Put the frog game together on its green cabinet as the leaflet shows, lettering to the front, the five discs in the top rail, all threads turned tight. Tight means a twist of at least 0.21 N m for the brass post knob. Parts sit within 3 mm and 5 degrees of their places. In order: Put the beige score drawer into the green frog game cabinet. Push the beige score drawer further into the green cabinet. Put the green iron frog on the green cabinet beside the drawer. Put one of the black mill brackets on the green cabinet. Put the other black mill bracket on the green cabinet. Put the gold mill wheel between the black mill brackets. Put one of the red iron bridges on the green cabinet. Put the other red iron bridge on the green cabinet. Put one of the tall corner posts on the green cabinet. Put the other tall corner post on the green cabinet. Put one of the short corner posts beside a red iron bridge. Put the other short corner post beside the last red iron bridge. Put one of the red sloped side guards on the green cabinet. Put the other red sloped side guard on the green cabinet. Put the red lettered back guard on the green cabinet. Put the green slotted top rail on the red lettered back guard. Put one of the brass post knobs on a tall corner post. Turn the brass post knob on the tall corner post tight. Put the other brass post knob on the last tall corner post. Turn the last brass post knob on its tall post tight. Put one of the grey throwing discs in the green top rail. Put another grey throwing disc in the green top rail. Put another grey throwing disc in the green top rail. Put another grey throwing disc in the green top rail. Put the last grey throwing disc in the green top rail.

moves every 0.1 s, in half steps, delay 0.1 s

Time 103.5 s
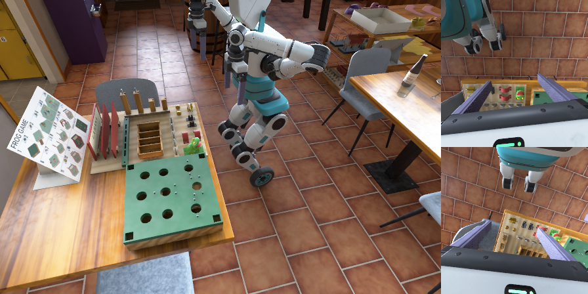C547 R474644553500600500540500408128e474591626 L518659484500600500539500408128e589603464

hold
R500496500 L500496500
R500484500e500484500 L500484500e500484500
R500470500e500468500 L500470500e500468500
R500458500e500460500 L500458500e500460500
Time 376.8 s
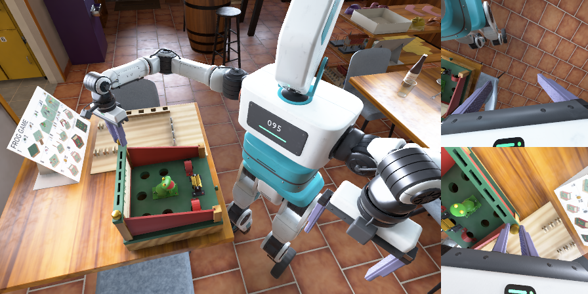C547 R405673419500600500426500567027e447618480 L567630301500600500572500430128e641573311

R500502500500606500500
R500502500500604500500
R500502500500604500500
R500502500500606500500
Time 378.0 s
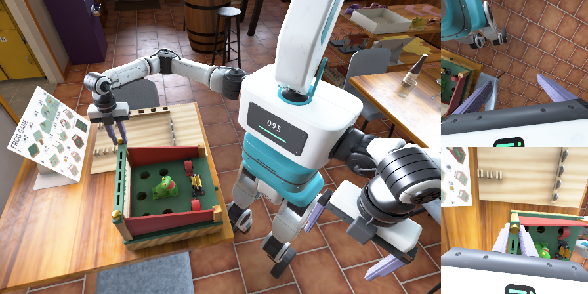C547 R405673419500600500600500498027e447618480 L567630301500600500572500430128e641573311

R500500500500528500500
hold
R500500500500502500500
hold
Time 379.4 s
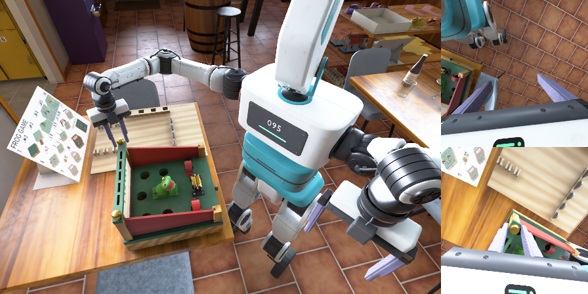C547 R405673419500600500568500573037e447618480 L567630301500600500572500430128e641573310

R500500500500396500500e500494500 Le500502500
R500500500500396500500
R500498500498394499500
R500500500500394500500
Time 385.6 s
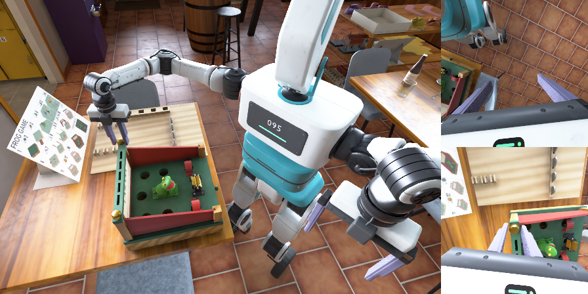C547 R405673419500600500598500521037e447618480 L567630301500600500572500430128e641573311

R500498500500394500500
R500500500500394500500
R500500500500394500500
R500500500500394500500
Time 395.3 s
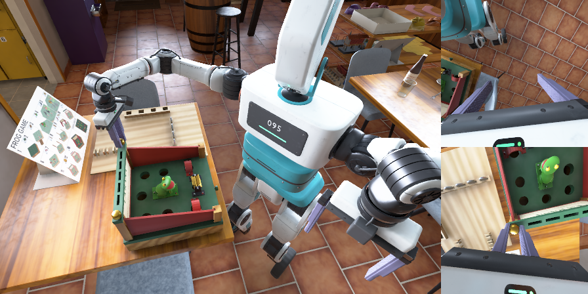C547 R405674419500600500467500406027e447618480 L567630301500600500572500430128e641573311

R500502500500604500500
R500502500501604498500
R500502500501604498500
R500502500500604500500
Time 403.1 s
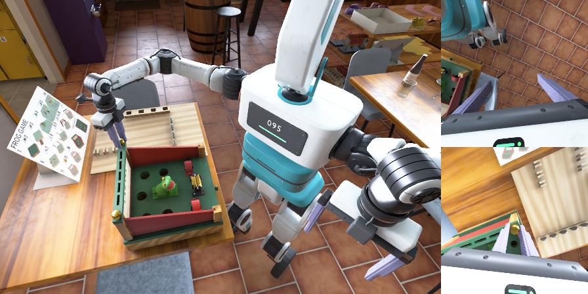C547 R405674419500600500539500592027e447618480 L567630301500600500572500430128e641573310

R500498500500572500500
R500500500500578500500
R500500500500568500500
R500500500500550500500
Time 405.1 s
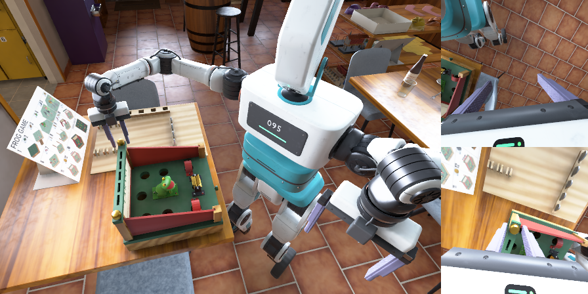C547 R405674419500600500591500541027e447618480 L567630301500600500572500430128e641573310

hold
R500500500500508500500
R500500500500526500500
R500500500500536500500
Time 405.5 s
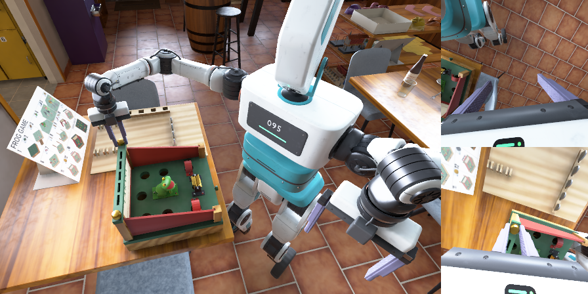C547 R405674419500600500593500536027e447619480 L567630301500600500572500430128e641573310

R500500500500536500500
R500500500500532500500
R500500500501526498500
R500500500501518498500
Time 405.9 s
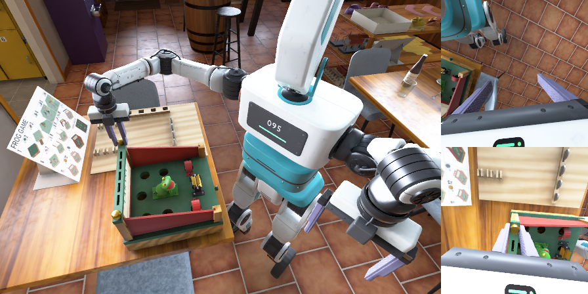C547 R405674419500600500599500514027e447619480 L567630301500600500572500430128e641573310

R500500500500512500500
R500500500500508500500
hold
hold
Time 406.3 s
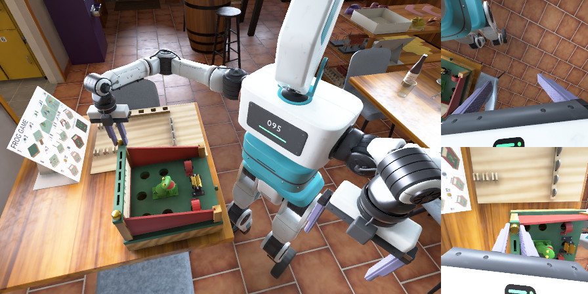C547 R405674419500600500600500507027e447619480 L567630301500600500572500430128e641573310

R500500500500502500515
hold
hold
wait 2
R500500500500502500500
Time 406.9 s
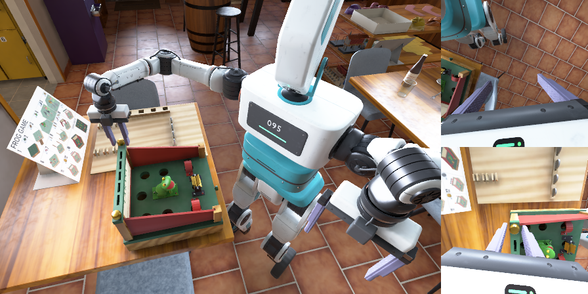C547 R405674419500600500600500506042e447619480 L567630301500600500572500430128e641573310

hold
hold
R500486500
R499472502
R500460507
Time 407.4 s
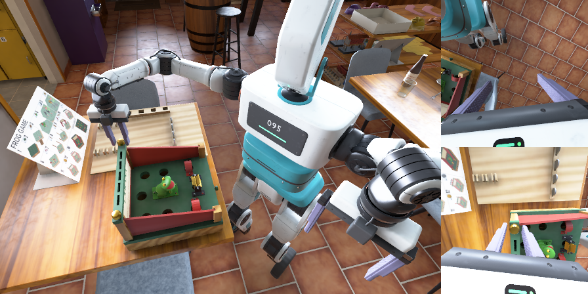C547 R405672419500600500600500506042e447618480 L567630301500600500572500430128e641573310

R499458518500500500496
R496478539500498500500
R499506557500498500492
R517534563500496500500
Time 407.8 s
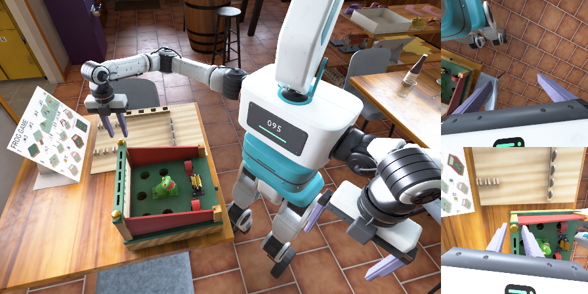C547 R405666425500600500600500507038e450618485 L567630301500600500572500430128e641573310

R538552561500492500497
R554558554500492500500
R563560546500492500497
R569560540501492498500e554504554 Le502500501
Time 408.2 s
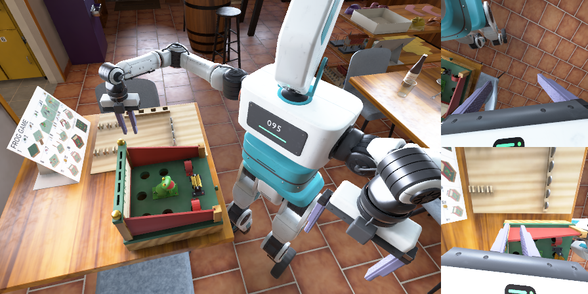C547 R414677438500600500599500512028e461618499 L567630301500600500572500430128e641573310

R570560538501492498500
R569560537500492500500
R570562538500492500500
R570562538499492497500
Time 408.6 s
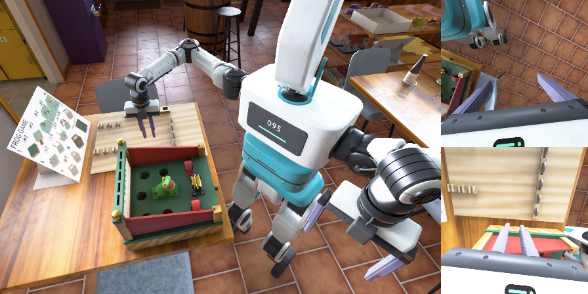C547 R430691446499600500598501518028e474618509 L567630301500600500572500430128e641573311

R567562539499494497500e554494531
R561564538500496500500e551498527
R555566532500496500500
R538562522
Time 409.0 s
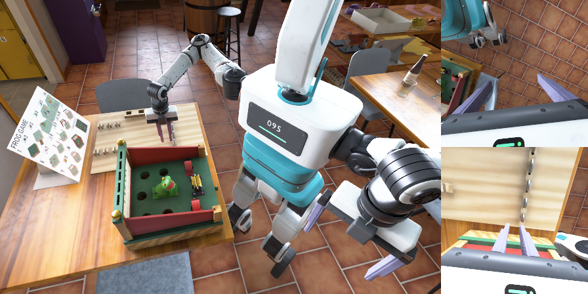C547 R444706455500600500597500522028e485616515 L567630301500600500572500430128e641573311

R520556514500498500500
R509540505
R502524501
R500512500
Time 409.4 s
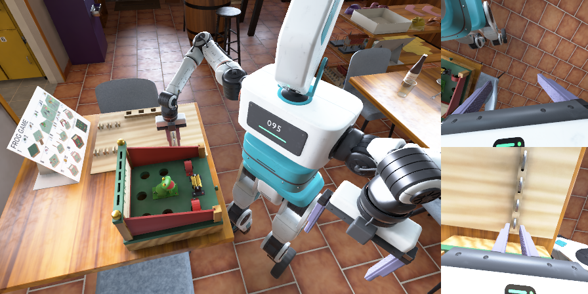C547 R449716457500600500597500524028e484616515 L567630301500600500572500430128e641573311

hold
hold
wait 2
R499510502
R499520502
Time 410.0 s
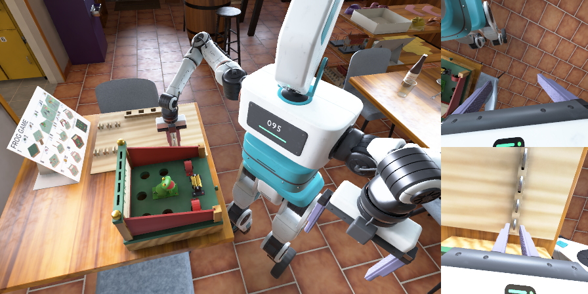C547 R449718457500600500597500524028e483616514 L567630301500600500572500430128e641573311

R498528499
R498532499
R500526500
R502518501
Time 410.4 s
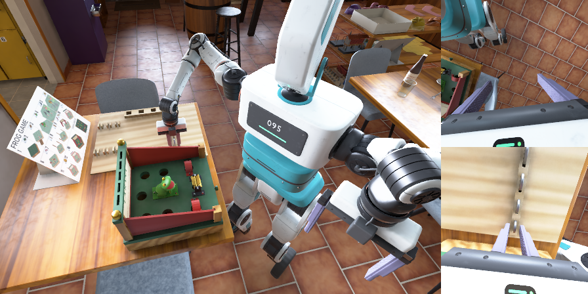C547 R448724457500600500597500524028e479616512 L567630301500600500572500430128e641573311

hold
R500502500
hold
R500500500500500500472
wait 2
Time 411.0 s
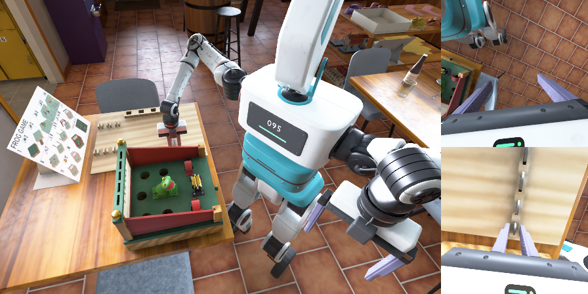C547 R448726457500600500597500524028e479616512 L567630301500600500572500430128e641573311

hold
hold
hold
hold
hold
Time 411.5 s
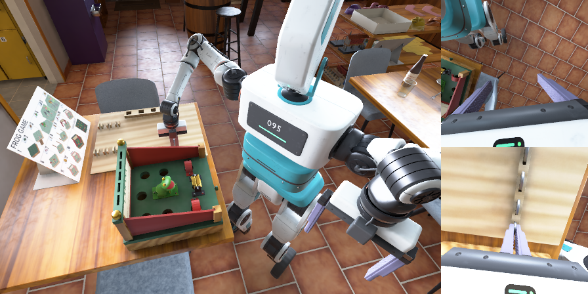C547 R448726457500600500597500524006e479616512 L567630301500600500572500430128e641573311

R500488500
R500472500e517502507
R499450497e529502514
R499432497
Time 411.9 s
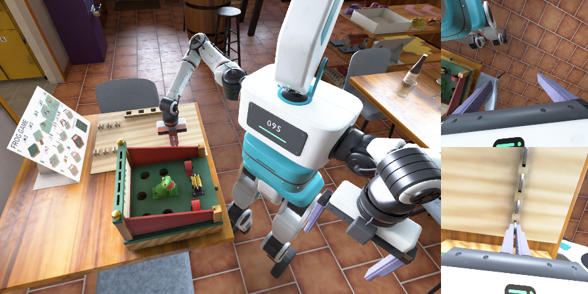C547 R448719457500600500597500524006e482616514 L567630301500600500572500430128e641573311

R496416491
R494406483
R491406472e498508499
R488408461501498498500e477514491
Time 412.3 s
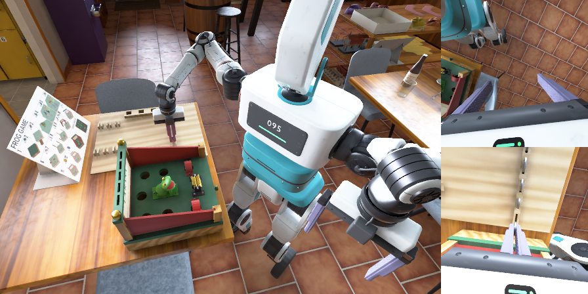C547 R447699454499600500597501524006e486616516 L567630301500600500572500430128e641573311

R483414449
R481422438500498500500
R479432428500498500500
R478438422
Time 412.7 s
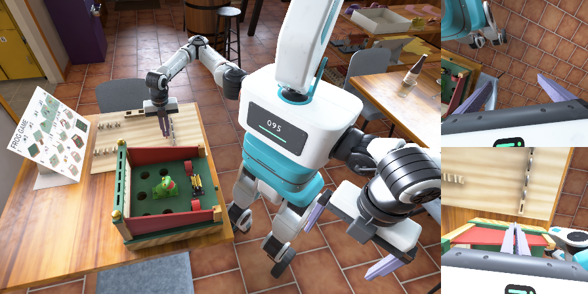C547 R443681440500600500597500525006e473618509 L567630301500600500572500430128e641573311

R475446416500498500500
R475454412
R477462408
R476468405
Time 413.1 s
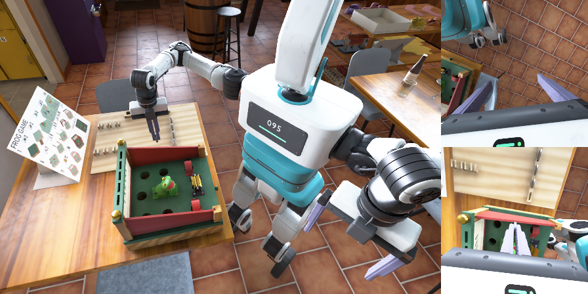C547 R438671421500600501597500526006e455618492 L567630301500600500572500430128e641573311

R476474405
R477478404e453490410
R476480403e460488410
R476484403497502501500e468486408
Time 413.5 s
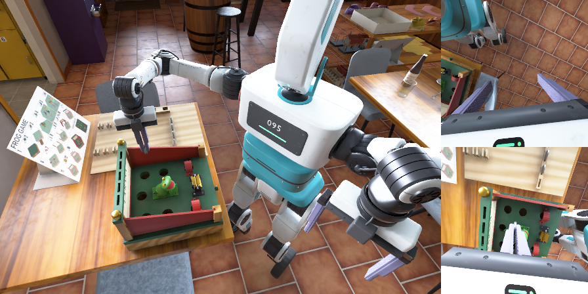C547 R432665400500600501597499526006e443616471 L567630301500600500572500430128e641573311

R476488403e475490404
R476488403
R476492403499500502500
R474494402499502502500
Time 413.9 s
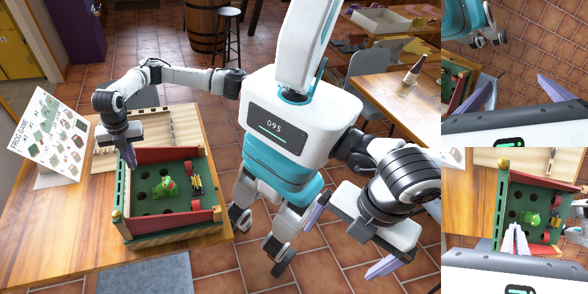C547 R427663378501600501597499525006e439614449 L567630301500600500572500430128e641573311

R474500406
R474506413
R477514431
R483520453
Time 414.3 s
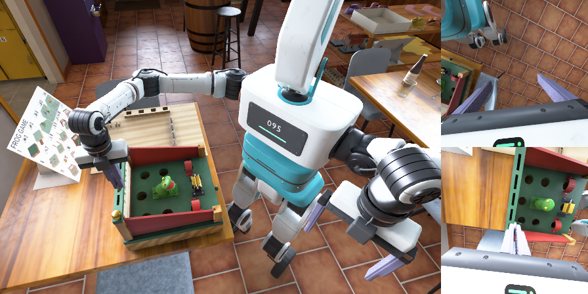C547 R422664359501600501597499524006e440613429 L567630301500600500572500430128e641573311

R491522476499502502500
R497518494
R500512500
R499506502
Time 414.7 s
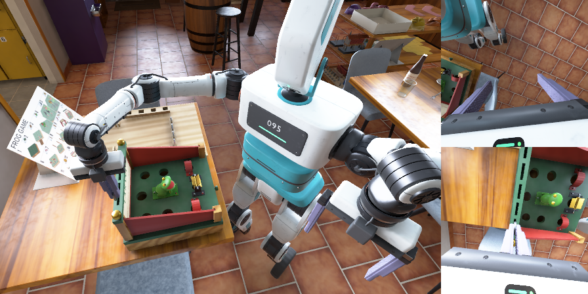C547 R420668356500600500597500523006e441615426 L567630301500600500572500430128e641573311

hold
R500500500
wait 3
R501504498500498500509
R503510499
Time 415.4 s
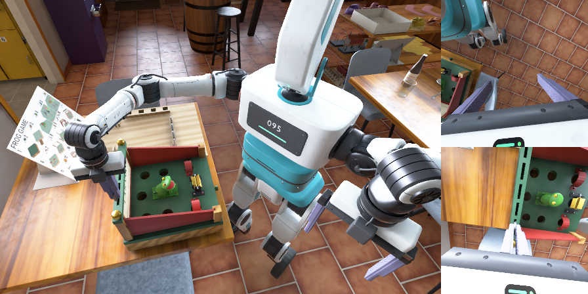C547 R420668356500600500597500524006e441615426 L567630301500600500572500430128e641573311

R503510499
R500508500
R500508500
R500510500
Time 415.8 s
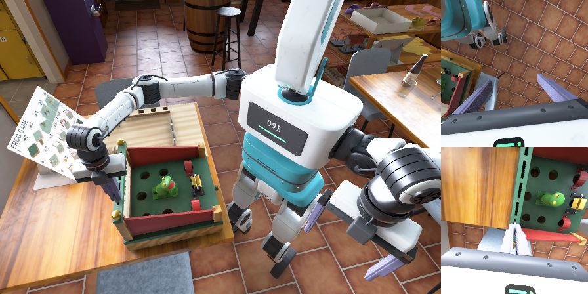C547 R421670355500600500597500524006e440616427 L567630301500600500572500430128e641573311

R500512500
R500516500
R500516500
R499512502
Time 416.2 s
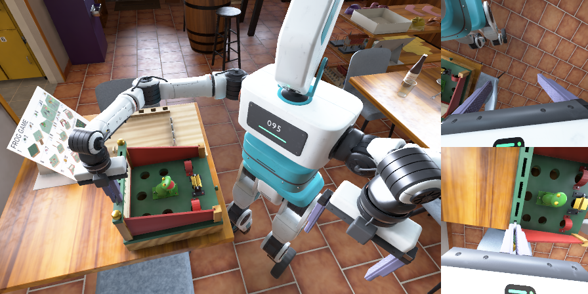C547 R421673355500600500597500524007e440617427 L567630301500600500572500430128e641573311

R499508502500500500509
hold
hold
hold
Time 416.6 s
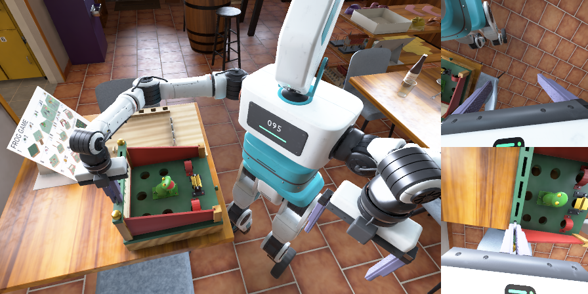C547 R421674355500600500597500524007e440618427 L567630301500600500572500430128e641573311

hold
hold
R500504500500500500514
hold
hold
